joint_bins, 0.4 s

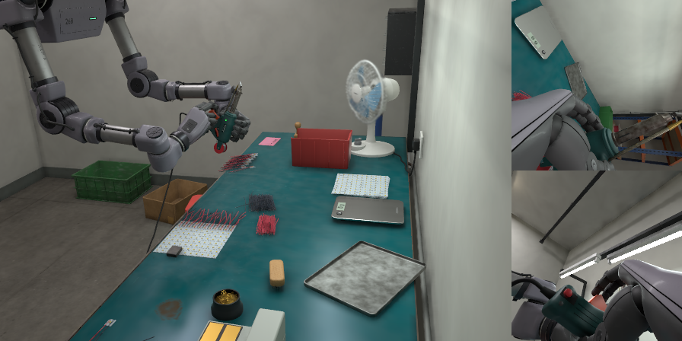R joints 7 0 77 117 -68 -86, 481 5 318, 23 95 -22, 38 12 92, 58, tips 15 7 124, 24 81 125, 5 80 126, -11 40 66, -27 38 59. L joints 14 -3 77 81 -61 37, 552 5 316, -4 -96 26, -86 17 49, 41, tips 14 -13 124, 22 -67 125, 5 -72 126, -13 -75 121, -34 -76 109. Torso joints 674. Base. Camera 1023 -1334 683, -27 90 -35, 96 27 -4

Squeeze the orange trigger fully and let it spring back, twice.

128 128 128 128 128 128 72 131 164 118 126 109 125 128 112 123 128 128 126 128 128 126 128 128 128 128 128 128 71 128 128 128 128 128 128 128 128 128 128 128 128 128 128 128 128 128 128 128
